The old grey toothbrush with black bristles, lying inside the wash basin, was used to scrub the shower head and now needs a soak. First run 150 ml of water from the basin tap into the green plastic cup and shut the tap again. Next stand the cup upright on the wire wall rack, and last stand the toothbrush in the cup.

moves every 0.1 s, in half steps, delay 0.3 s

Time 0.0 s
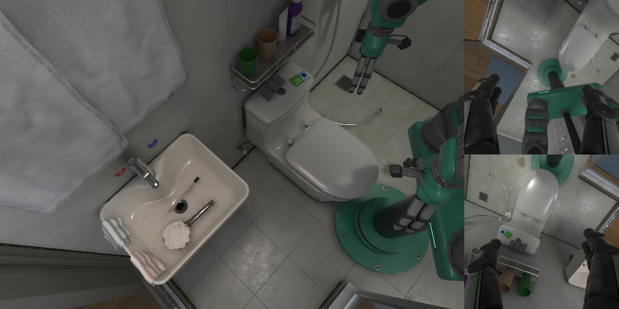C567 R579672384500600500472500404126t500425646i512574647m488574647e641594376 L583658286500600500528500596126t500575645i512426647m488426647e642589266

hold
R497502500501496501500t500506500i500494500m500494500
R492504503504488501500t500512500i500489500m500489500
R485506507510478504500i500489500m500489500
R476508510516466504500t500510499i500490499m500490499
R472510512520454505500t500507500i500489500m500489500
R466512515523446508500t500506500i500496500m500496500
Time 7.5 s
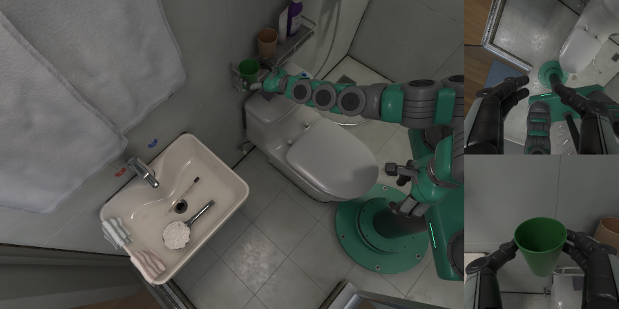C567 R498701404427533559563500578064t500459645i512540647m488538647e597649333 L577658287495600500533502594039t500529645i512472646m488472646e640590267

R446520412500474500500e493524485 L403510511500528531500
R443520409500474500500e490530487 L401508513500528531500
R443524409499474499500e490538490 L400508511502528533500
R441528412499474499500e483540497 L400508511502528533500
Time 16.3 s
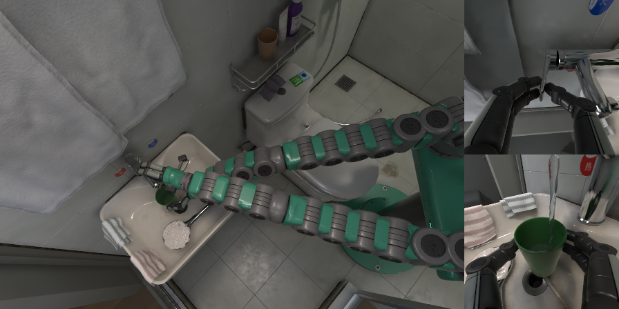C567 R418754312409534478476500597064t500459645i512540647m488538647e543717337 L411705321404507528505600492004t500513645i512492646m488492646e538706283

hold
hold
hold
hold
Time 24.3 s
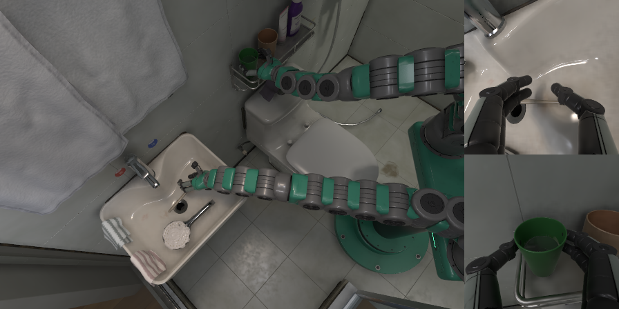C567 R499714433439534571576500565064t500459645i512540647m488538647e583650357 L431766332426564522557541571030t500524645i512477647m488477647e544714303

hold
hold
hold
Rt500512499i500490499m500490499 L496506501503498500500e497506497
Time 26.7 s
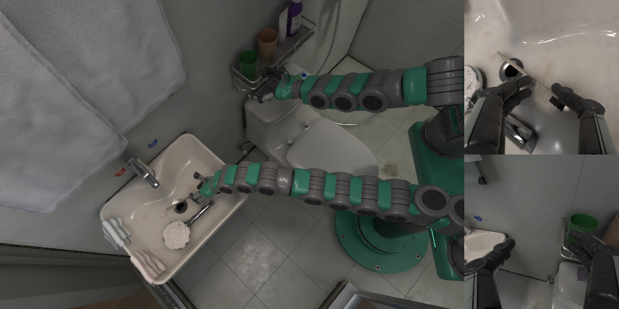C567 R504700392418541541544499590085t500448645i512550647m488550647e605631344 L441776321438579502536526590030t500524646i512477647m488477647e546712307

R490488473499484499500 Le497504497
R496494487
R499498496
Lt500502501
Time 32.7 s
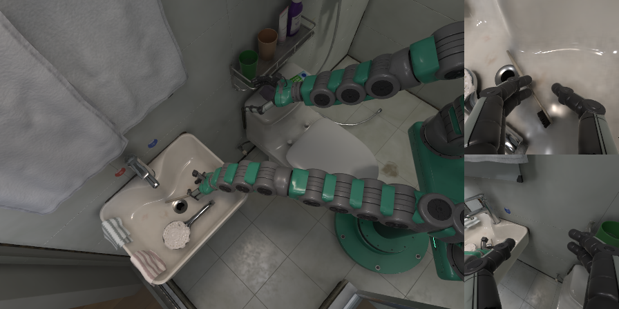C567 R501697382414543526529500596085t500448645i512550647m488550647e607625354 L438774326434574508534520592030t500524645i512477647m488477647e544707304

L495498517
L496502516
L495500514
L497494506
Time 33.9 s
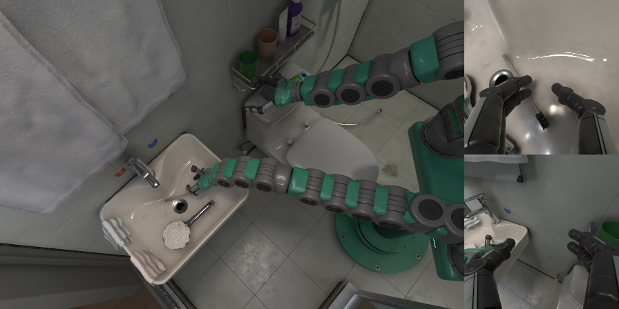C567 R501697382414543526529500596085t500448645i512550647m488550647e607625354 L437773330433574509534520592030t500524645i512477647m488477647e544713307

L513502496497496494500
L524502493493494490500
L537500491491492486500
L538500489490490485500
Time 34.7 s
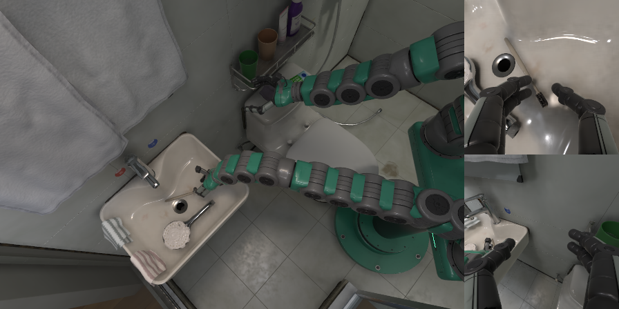C567 R501697382414543526529500596085t500448645i512550647m488550647e607625354 L446774327442582499530522593030t500524645i512477647m488477647e546707311

L501510499
hold
hold
L500506500t500499500i500502500m500502500
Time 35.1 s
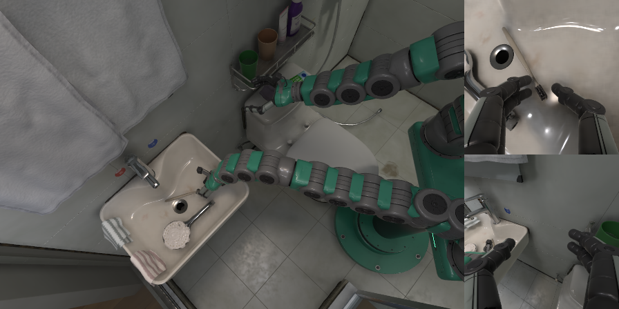C567 R501697382414543526529500596085t500448645i512550647m488550647e607625354 L447776327444583498530522593030t500524645i512477647m488477647e546709311

Lt500496500i500505500m500505500
L501508499i500505500
L500508497t500496501i500505500m500505500
L500508497t500497501i500505500m500505500
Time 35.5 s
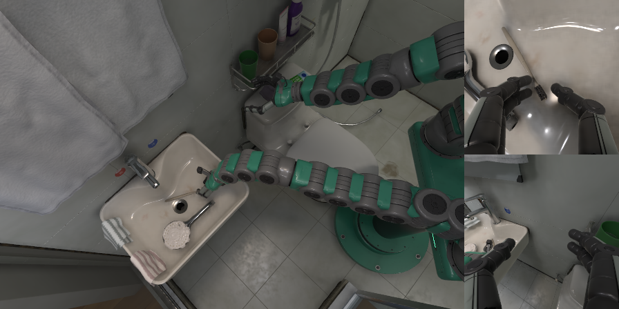C567 R501697382414543526529500596085t500448645i512550647m488550647e607625354 L447776327444583498530522593027t500522645i512478647m488479647e546709311

Lt500497501i500505500m500505500
Lt500496501i500505500m500505500
Lt500496500i500506500m500505500
Lt500496500i500506500m500505500
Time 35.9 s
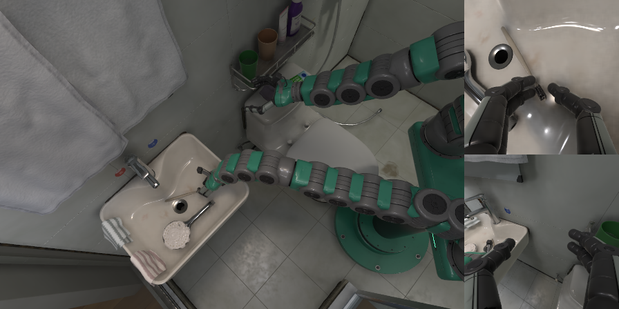C567 R501697382414543526529500596085t500448645i512550647m488550647e607625354 L447776327444583498530522593015t500517645i512484647m488484647e546709311

Lt500495500i500506500m500505500
Lt500501501i500506500m500501500
Lt500499500i500501500m500501500
Lt500497498i500502498m500504498
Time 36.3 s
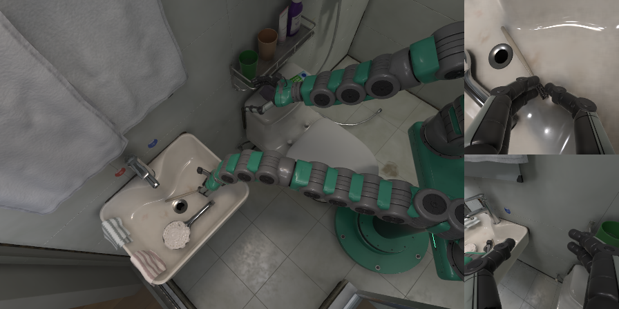C567 R501697382414543526529500596085t500448645i512550647m488550647e607625354 L447777327444583498529522593006t500513645i512491647m488489647e546710311

Lt500494497i500503498m500506498
L500500500t500492496i500505497m500508497
L501496501t500493497
L500490500t500495498i500502499m500507497
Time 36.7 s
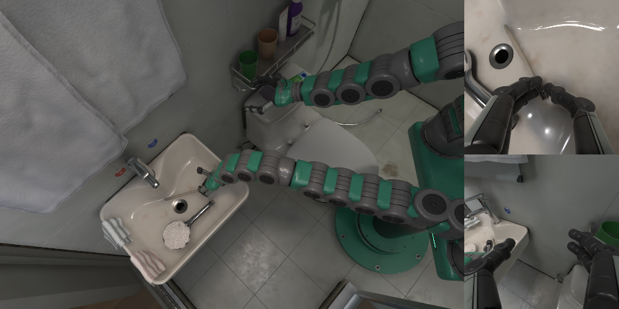C567 R501697382414543526529500596085t500448645i512550647m488550647e607625354 L447777327444583498529523593003t500511645i512494646m488489647e546710311

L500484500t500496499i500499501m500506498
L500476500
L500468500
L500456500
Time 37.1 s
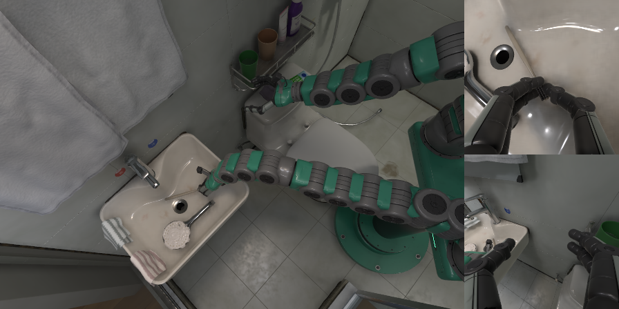C567 R501697382414543526529500596085t500448645i512550647m488550647e607625354 L447775327444583498529523593001t500511644i512496645m488489647e546709311

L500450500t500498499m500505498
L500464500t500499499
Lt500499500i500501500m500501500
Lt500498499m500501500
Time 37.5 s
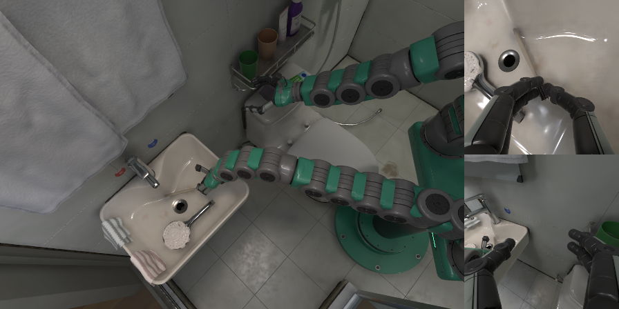C567 R501697382414543526529500596085t500448645i512550647m488550647e607625354 L447767327444583498530523593000t500508644i512495646m488493646e546703311

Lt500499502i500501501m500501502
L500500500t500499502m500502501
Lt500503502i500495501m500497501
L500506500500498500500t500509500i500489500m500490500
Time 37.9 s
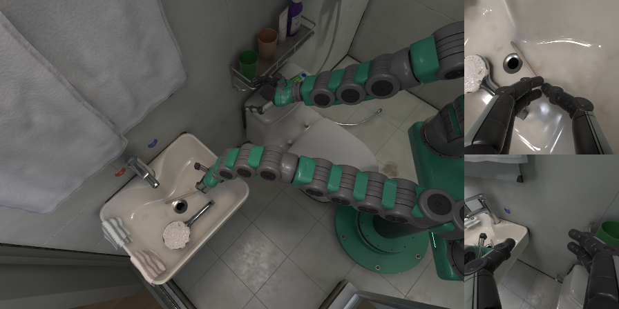C567 R501697382414543526529500596085t500448645i512550647m488550647e607625354 L447765327444583498530523593000t500507644i512496646m488494646e546702311

L499516501t500513500i500486500m500486500
L499524501503496500500t500510500m500489500
L497526500503494500500
L499528501501494501500
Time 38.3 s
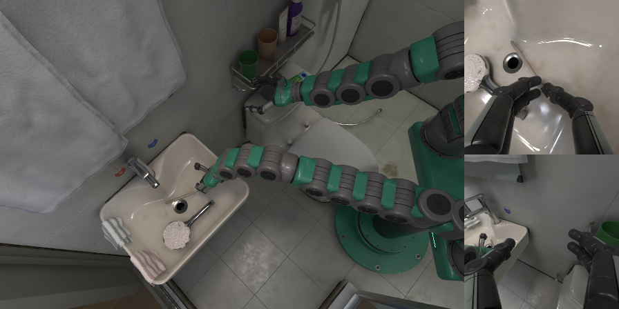C567 R501697382414543526529500596085t500448645i512550647m488550647e607625354 L447766327444583497529523593010t500515645i512487646m488487646e546704311

L499532501501496501500
L500530503
L499524501e496510496
L499516501e496498496
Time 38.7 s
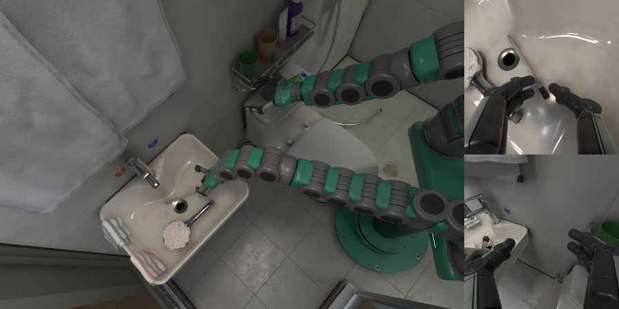C567 R501697382414543526529500596085t500448645i512550647m488550647e607625354 L446772327444583496525521594022t500520646i512481647m488481646e546710312

L499510499e496494493
Le497494494
L499500499
hold
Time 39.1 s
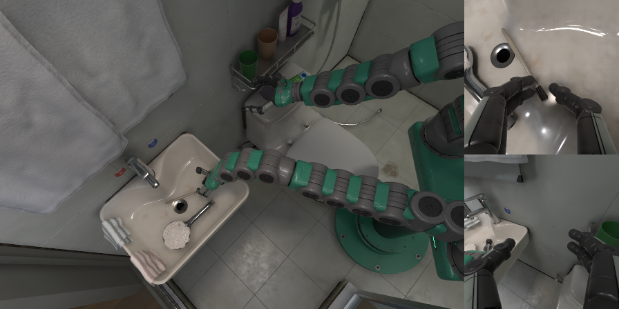C567 R501697382414543526529500596085t500448645i512550647m488550647e607625354 L446776328444583496525521594022t500520646i512481647m488481646e545712311

hold
Lt500499500i500501500m500501500
L503502503t500495500i500505500m500505500
hold
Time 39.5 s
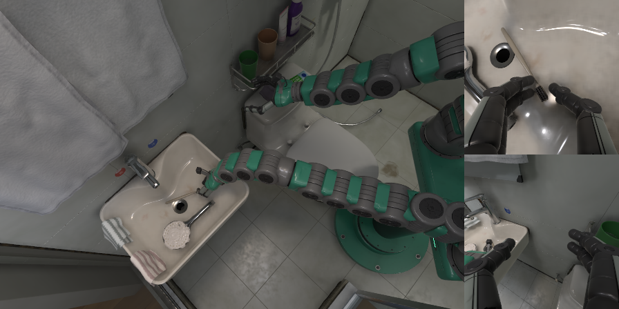C567 R501697382414543526529500596085t500448645i512550647m488550647e607625354 L446776327444583496525521595022t500520646i512481647m488481646e545711311

L501502501t500495500i500505500m500505500
L501502499500498500500t500495500i500505500m500505500
Lt500495500i500505500m500505500
Lt500495500i500505500m500505500
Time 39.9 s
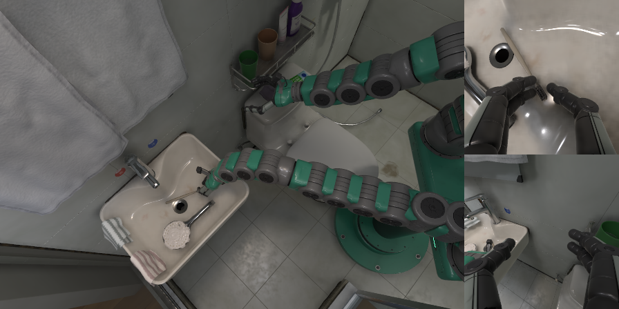C567 R501697382414543526529500596085t500448645i512550647m488550647e607625354 L446776328444583497525521595013t500515646i512485647m488485646e545710311

Lt500499500i500505500m500501500
Lt500501500i500505500
Lt500498499i500501499m500503499
Lt500493497i500503498m500506498
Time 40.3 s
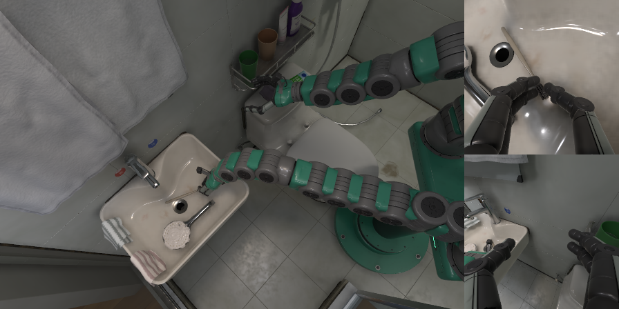C567 R501697382414543526529500596085t500448645i512550647m488550647e607625354 L447776328444583496524521595005t500512646i512491647m488488647e546710311

Lt500488495i500505497m500509497
L500496500t500487495i500507497m500511496
L500490500m500512495
L500486500t500491496i500503499m500514494
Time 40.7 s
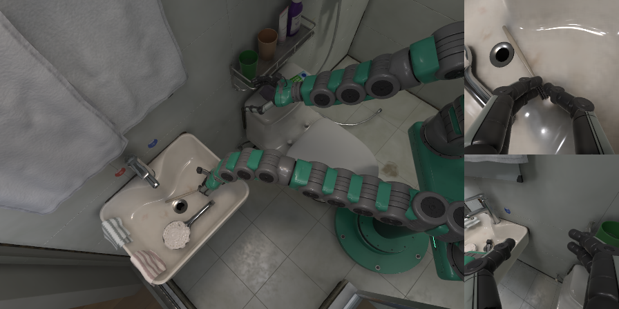C567 R501697382414543526529500596085t500448645i512550647m488550647e607625354 L447776328444583496524521595001t500509645i512495645m488488647e546710311

L500484500i500503499
L500476500
L500468500
L499456501
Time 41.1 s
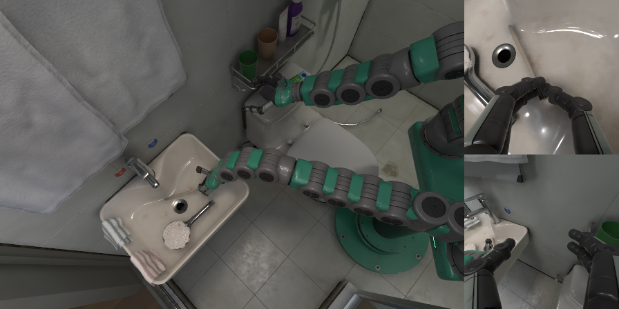C567 R501697382414543526529500596085t500448645i512550647m488550647e607625354 L447774328444583496524521595000t500508645i512498644m488487647e546708311

L499450501
L500464500
L500486500
hold
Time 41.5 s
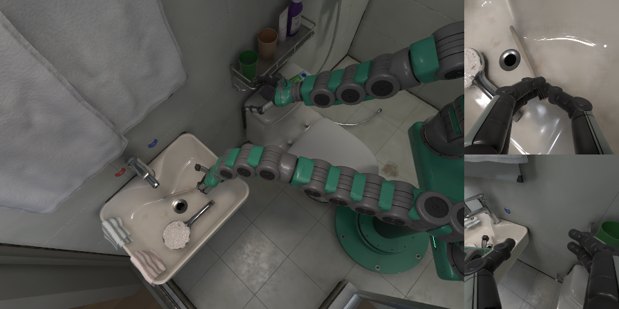C567 R501697382414543526529500596085t500448645i512550647m488550647e607625354 L447766328444583496524521595000t500508645i512498644m488487647e546703311

hold
hold
hold
hold
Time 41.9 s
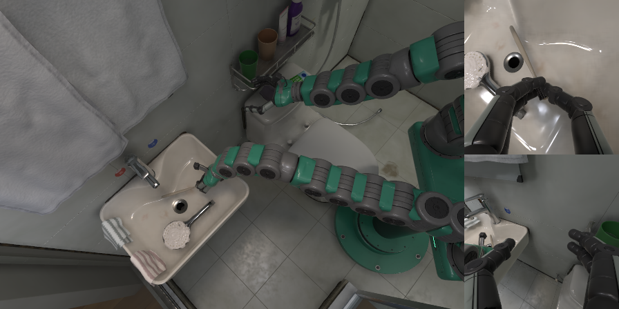C567 R501697382414543526529500596085t500448645i512550647m488550647e607625354 L447764327444583496524521595000t500508645i512498644m488487647e546703311

L499498501
hold
L500498500
hold
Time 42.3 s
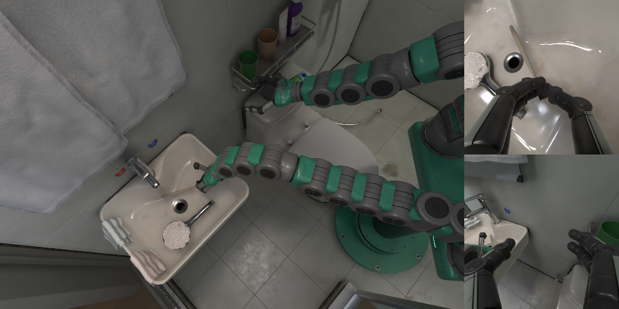C567 R501697382414543526529500596085t500448645i512550647m488550647e607625354 L446764328444583496524521595000t500508645i512498644m488487647e546703311

hold
Rt500499500i500501500m500501500 Lt500492497m500515494
Rt500493502i500507501m500507501
Rt500484502i500516501m500516501
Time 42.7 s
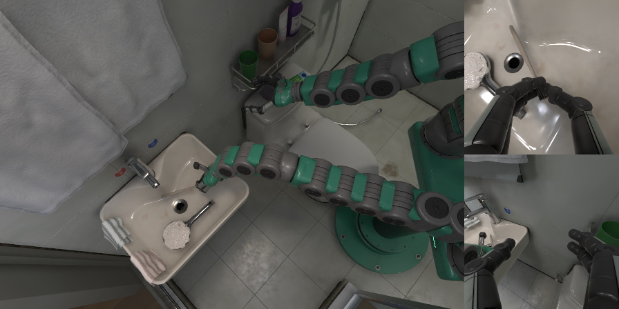C567 R501697382414543526529500596085t500448645i512550647m488550647e607625354 L446764328444583496524521595000t500508645i512498644m488487647e546703311

Rt500481500i500520500m500520500
Rt500484499i500514500m500514500
Rt500490498i500510499m500510499
hold
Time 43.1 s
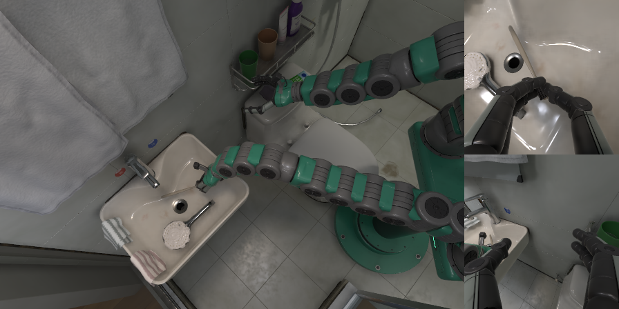C567 R501697382414543526529500596113t500434647i512564648m488564648e607625354 L446764328444583496524521595000t500508645i512498644m488488647e546703311

hold
hold
Rt500506500i500494500m500494500 L501494499500504500500
Rt500512500i500488500m500488500 L507488496501508501500
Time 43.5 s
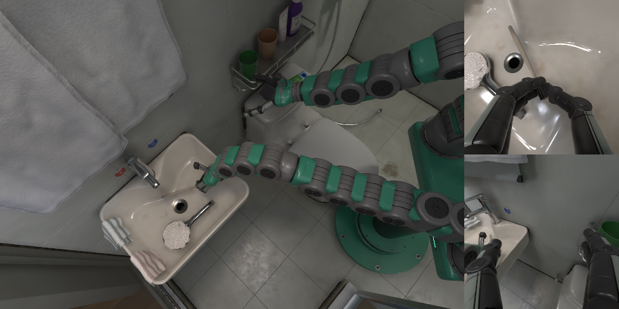C567 R501697382414543526529500596126t500425645i512574647m488574647e607625354 L446764328444583496524521595000t500508645i512498644m488488647e546703311

Rt500512500 L514480491501514504500
Rt500510500i500490499m500490499 L521472490503518506500
Rt500507500i500490499m500490499 L525462485504524507500e523412461
Rt500506500i500489500m500489500 L528458485504528507500
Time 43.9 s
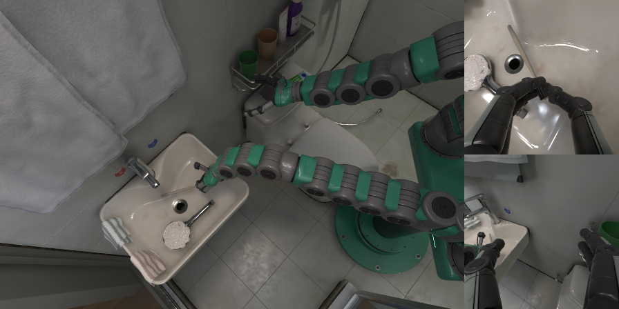C567 R501697382414543526529500596112t500435646i512564647m488564647e607625354 L448762327442582500529521593000t500508645i512499644m488488647e547693309

Rt500505500i500488500m500488500 L529460487504528510500
Rt500506499i500487498m500488498 L527464484506526511500
Rt500507500i500488495m500488495 L525466488509526514500
R500500500t500508500i500487489m500488489 L520468486510524515500
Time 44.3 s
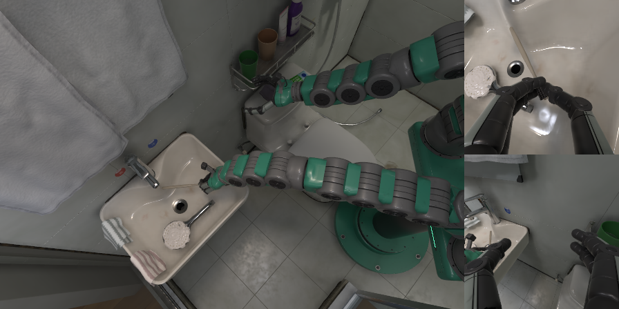C567 R500697382414543526528500596092t500443646i512552647m488552647e607625354 L453753325438577513544521587000t500508645i512499644m488488647e553675299

R494500494499498499500t500508500i500487486m500487486 L517474488512520517500
R491500489497496500500t500509496i500489489m500489489 L514476491513518515500
R484500482494494500500t500509492i500490494m500490494 L514480494512518514500m500515493
R477500475491492497500t500510489i500492498m500491498e486498526 L514484494509518514500
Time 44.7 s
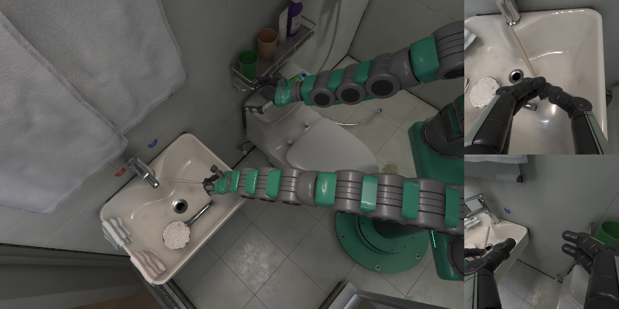C567 R500697382414544525528500596066t500452646i512534637m488535637e607625354 L458747323432568528556522580000t500508645i512499644m488488647e557667287

R470500468489490497500t500512487m500494499e484498531 L514484494507516515500e529528464
R463500458486488497500t500510491e477500541 L514482494509516517500e531532466
R453498448483484497500t500508495e471506550 L515482493513518518500e531538466
R447498443483480497500t500506499m500499500e465510553 L515486493514520520500e522534457
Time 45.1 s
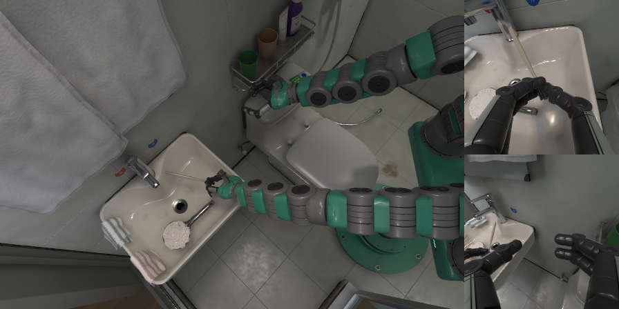C567 R496697376413546518523505597042t500465635i512524631m488524631e605624359 L461742322430558542563522575000t500508645i512499644m488488647e563672278

R447500443482480496500t500506500e463516550 L514486494516518521500e506526448
R445498444480480497500 L511488494517516520500e498524448
R447504443480480497500 L508488494520516519500e492526453
R447506446482482499500 L507492496522516521500e488534461
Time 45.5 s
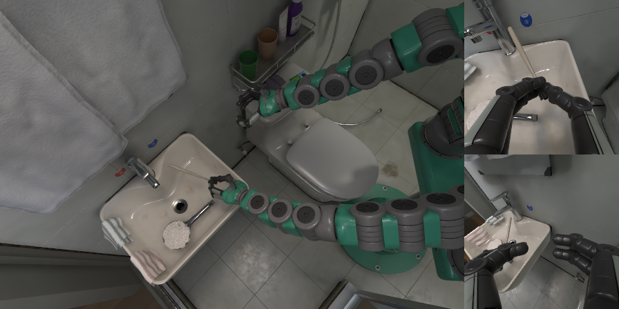C567 R485697364413550502512517598032t500474630i512523631m488523630e597626366 L464739321429544556569523569000t500508645i512499644m488488647e568678269

R450510448484482499500 L506494494523516519500e487538468
R450516451486484500500 L507494496522516518500e485542475
R451524456487486499500 L507492496523516519500e484544482
R453524457487488499500 L508492497520514519500e483542486
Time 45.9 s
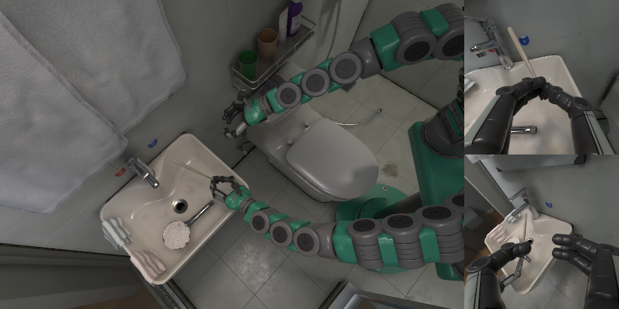C567 R474698352416552485500529596029t500476630i512523631m488522631e588631370 L466736321431525567572524565000t500508645i512499644m488488647e566684261

R453526457487488499500e450544491 L507496496517514517500e480538486
R454524458489488500500e453542488 L504496499514512514500e480528489
R458518462489490500500e459540491 L503498500511508508500e484520493
R468520469492492500500
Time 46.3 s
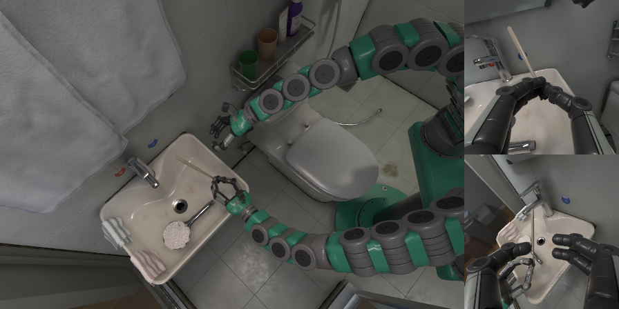C567 R465704342419552473493537593029t500477630i512523631m488522631e577640369 L468734320435507576574524562000t500508645i512499644m488488647e564692258

R477508481493496502500
R489506489 L501502501501502501500
R497504494
hold
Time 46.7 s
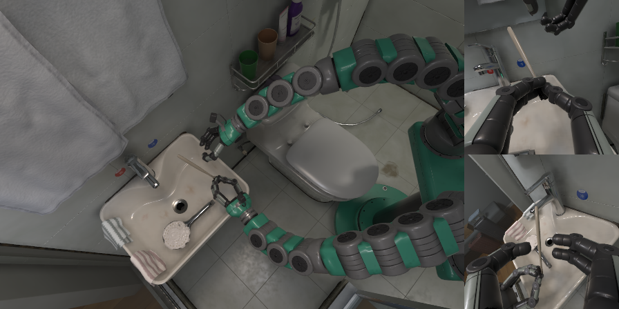C567 R458707336421550465488542590029t500477630i512523631m488522631e570646366 L468734320437500578576524561000t500508645i512499644m488488647e561695257

R500502500500498500500
R500502500
hold
R496502499
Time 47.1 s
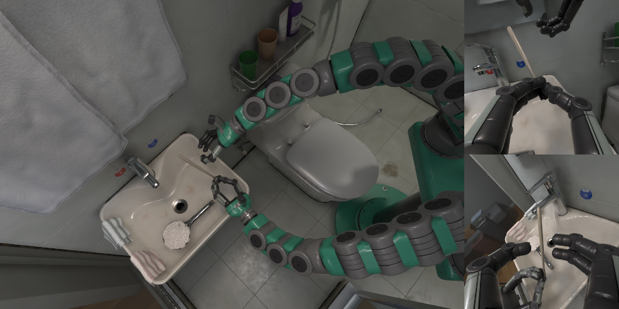C567 R457708335421550464487543589029t500477630i512523631m488522631e570647366 L468734320438500578576524561000t500508645i512499644m488488647e561695257

R490506496
R481512490
R473516485503498500500
R469518484
